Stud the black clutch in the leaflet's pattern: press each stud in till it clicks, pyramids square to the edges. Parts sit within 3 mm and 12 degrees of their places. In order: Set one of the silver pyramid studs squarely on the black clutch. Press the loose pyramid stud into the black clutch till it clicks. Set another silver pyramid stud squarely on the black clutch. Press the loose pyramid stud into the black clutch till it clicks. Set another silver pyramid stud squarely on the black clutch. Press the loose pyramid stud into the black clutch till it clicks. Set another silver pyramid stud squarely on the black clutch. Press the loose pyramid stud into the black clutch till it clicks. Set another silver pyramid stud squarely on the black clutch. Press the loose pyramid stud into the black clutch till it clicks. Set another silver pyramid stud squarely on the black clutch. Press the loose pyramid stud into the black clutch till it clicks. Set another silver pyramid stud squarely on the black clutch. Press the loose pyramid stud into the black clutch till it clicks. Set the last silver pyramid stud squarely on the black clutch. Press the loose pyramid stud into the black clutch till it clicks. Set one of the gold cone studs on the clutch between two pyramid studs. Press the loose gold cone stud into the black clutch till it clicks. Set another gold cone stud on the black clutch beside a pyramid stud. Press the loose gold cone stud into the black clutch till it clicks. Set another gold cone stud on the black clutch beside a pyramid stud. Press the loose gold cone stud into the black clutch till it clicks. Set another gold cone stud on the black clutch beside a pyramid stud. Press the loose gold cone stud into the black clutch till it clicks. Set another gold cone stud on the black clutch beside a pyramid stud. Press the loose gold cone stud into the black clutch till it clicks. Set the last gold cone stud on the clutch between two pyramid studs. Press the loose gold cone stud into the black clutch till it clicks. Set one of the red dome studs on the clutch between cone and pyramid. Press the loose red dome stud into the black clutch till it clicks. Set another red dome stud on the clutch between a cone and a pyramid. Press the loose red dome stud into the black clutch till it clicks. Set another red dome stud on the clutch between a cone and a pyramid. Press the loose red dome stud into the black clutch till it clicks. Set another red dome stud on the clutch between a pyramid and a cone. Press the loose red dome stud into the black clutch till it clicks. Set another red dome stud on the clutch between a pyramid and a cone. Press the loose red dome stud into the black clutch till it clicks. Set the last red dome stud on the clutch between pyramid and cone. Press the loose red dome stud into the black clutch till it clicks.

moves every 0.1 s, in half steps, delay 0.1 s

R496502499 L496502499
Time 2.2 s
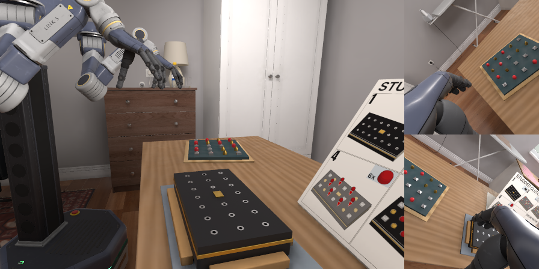C512 R455495406500600499600500495096t515488623i521606624m504606625r487607622l472604602e375497380 L458495506500600498400500505096t515512623i521394624m504394625r487393622l472396602e379497484

B500497504
B500491515
B500482528
B501474541
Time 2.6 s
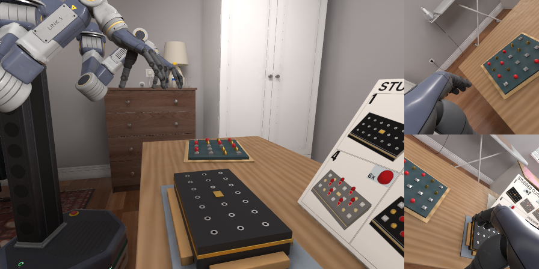C512 R459496408500600499600500500096t515488623i521606624m504606625r487607622l472604602e379497378 L457496507500600498400500500096t515512623i521394624m504394625r487393622l472396602e379497482

B503467551
B504461560
B505457566
B506455571
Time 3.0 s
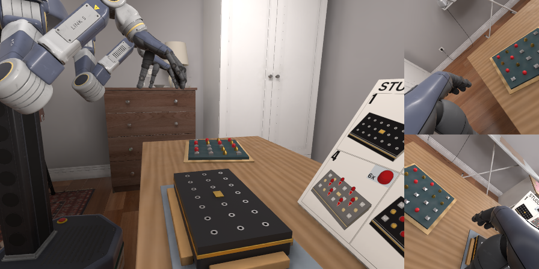C512 R472495414500600499598500518096t515488623i521606624m504606625r487607622l472604602e400497371 L453495512501600498402500482096t515512623i521394624m504394625r487393622l472396602e380497473

B506454572
B506455571
B505457568
B504461561
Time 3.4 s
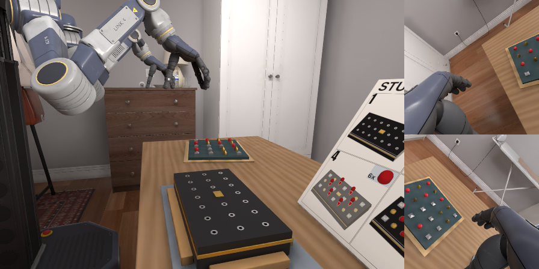C512 R486496424500600499593500537096t515488623i521606624m504606625r487607622l472604602e420497368 L448496516501600499407500464096t515512623i521394624m504394625r487393622l472396602e384497466

B503467552
B503474542
B501481530
B500490515
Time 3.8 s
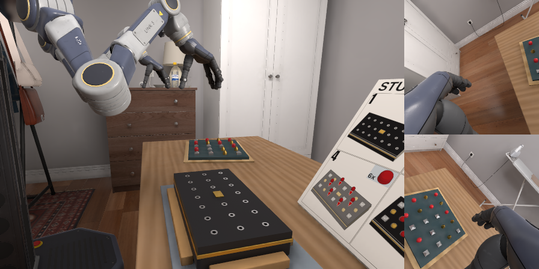C512 R495496432500600500586500550096t515488623i521606624m504606625r487607622l472604602e441497369 L444495518501600500414501450096t515512623i521394624m504394625r487393622l472396602e388497460

L498506521
hold
hold
hold
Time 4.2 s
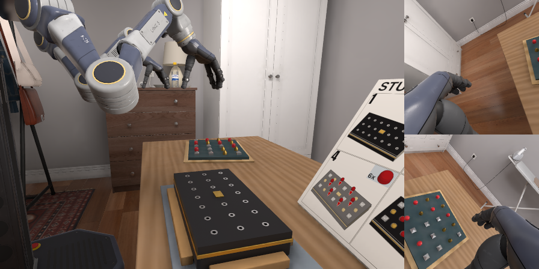C512 R496496436500600499586500552096t515488623i521606624m504606625r487607622l472604602e446495371 L443496521501600499414500448096t515512623i521394624m504394625r487393622l472396602e391496461

hold
hold
hold
hold
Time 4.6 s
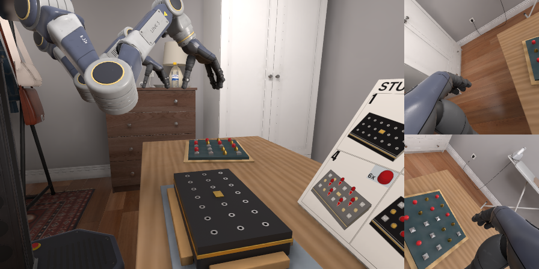C512 R496496435500600499586500552096t515488623i521606624m504606625r487607622l472604602e446496371 L443495519501600499414500449096t515512623i521394624m504394625r487393622l472396602e391496460

hold
hold
R496504499 L496504499
R496516499e496520499 L496516499e502514500
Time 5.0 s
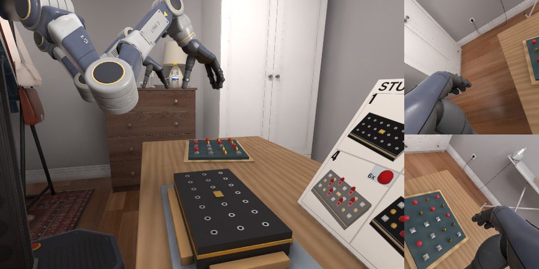C512 R496496435500600499586500552096t515488623i521606624m504606625r487607622l472604602e446496371 L443496519501600499414500448096t515512623i521394624m504394625r487393622l472396602e391496460

R496532501e498536500 L496534501e504530499
R497544503e498546500 L497546503e502540500
R498548502e494548499 L498550502e498544500
R496546501e494546499 L496548501e498542498
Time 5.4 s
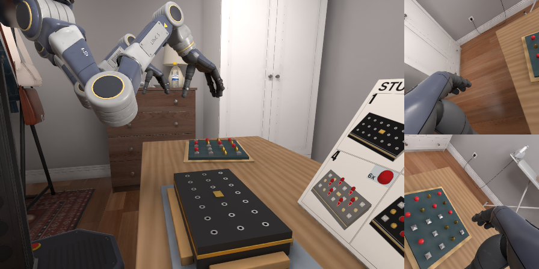C512 R496505435500600499586500552096t515488623i521606624m504606625r487607622l472604602e445505371 L443505520501600499414500448096t515512623i521394624m504394625r487393622l472396602e390505460

R494538501e498542498 L496540499e502536498
R496526501e506532499 L496528501e510528500
Re506516501 Le510512500
hold
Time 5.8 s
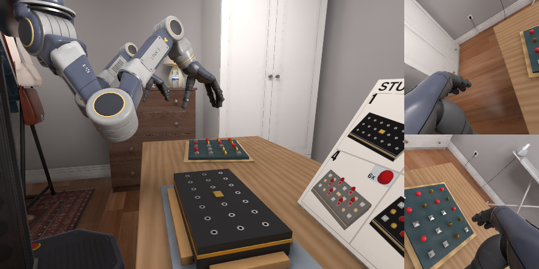C512 R496511435500600499586500552096t515488623i521606624m504606625r487607622l472604602e446511371 L443511519501600499414500449096t515512623i521394624m504394625r487393622l472396602e391512460

hold
hold
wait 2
Ri499500500m500491500r500498500
Ri497500500m500470494r500475500l501490505
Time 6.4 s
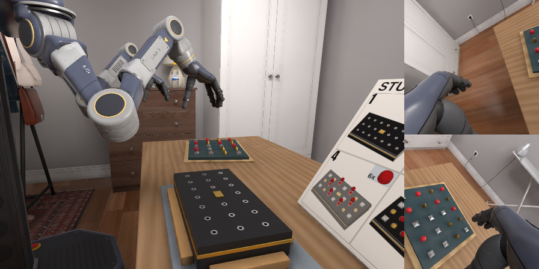C512 R496511435500600499586500552096t515488623i521606624m504606625r487607622l472604602e446511371 L443511519501600499414500448096t515512623i521394624m504394625r487393622l472396602e391512460

Ri495500500m501447474r501445484l504460505
Ri495500500m502449453r502440459l507438484
Rm502469457r503461446l506447457
Rm501490474r502486464l503474456
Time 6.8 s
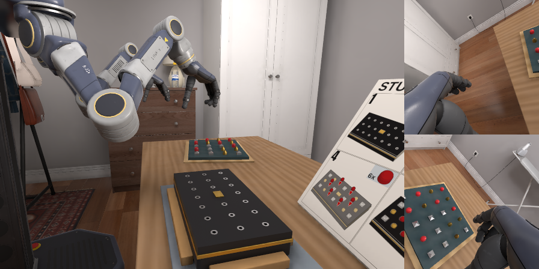C512 R496511435500600499586500552076t515488623i517605624m505554601r488553606l476564607e446511371 L443511519501600499414500448096t515512623i521394624m504394625r487393622l472396602e391512460

Rl500497472
Rr500500498l500500492
Rr500501496l500501496
R497502503t500503501i500492502 L494502501
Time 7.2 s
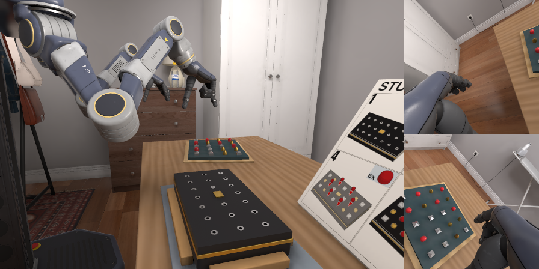C512 R496511435500600499586500552072t515488623i515605624m506544575r490540570l478539562e446511371 L443511519501600499414500448096t515512623i521394624m504394625r487393622l472396602e391512460

R498510502t500511502i500483500r500500497 L486502503
R503522503500502500500t500511501i500484497 L473502506
R511540506t500512500i500488492 L452502512
R516560509500504500500t500509497i501488484 L432500517
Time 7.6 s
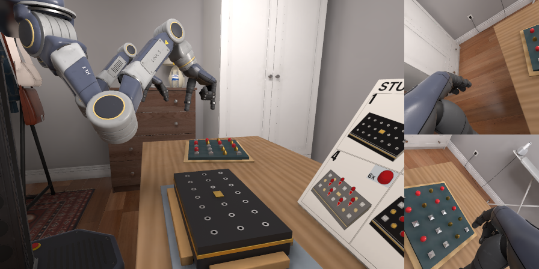C512 R497515435500600499586500551053t515498625i515588623m506544575r490540566l478539560e444514371 L439511520501600499414501448096t515512623i521394624m504394625r487393622l472396602e390513461

R521572510500504500500t500510491i501489486 L419500522e499506504
R522576509500504500500t500513483i501490491 L413502523e506488490
R520568508502504500500t500510485i501491497 L422502519e510476481
R516554507502504498500t501511490i501495500 L438500515e512472481
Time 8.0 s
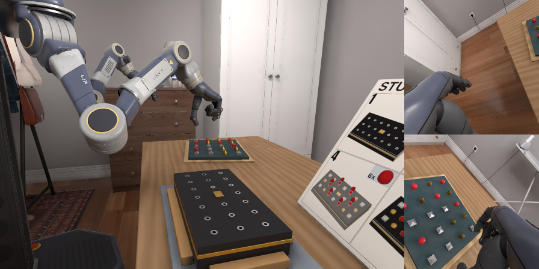C512 R503531437499600500588501548031t516513613i516574608m506544575r490540566l478539560e437521374 L422511524502600499414501448096t515512623i521394624m504394625r487393622l472396602e391511460

R510538506t501510496i501495500 L455502512e509478484
R505524503t501507499i500499500 L471502508e505484487
R500510502500500500500t500503499i501493498m500500498r500500499l501500499 L485502505e499492488
Rt500496500i500498500m500500499r499500500l501500500
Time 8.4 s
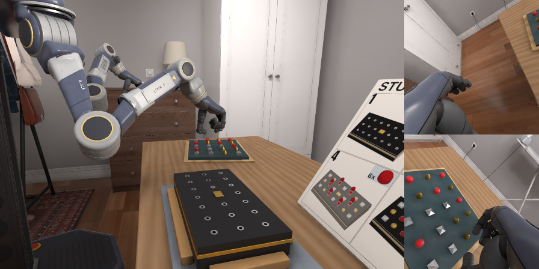C512 R505538438500600500588500547018t517523606i517569608m506544575r490540566l478539560e435524375 L415511526501600499414501449096t515512623i521394624m504394625r487393622l472396602e394508459

Rt500502500r499500500
Rm500500501r500500501 L497500503
hold
Rt501504498i501495498m501500500r500500499l500500499
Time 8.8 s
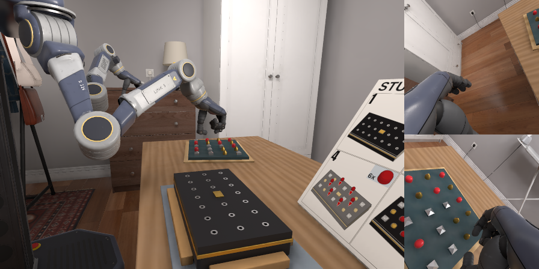C512 R505538438500600500588500547016t517524606i517567608m506544574r490540566l479539560e435524375 L414511526501600499414500448096t515512623i521394624m504394625r487393622l472396602e394507459

Rt501501500i500501500r500500499l500500499 L495502503
R492500502i500501500r500500499 L493502506
Rm499500500r500500501
Rl500500501 L495502503
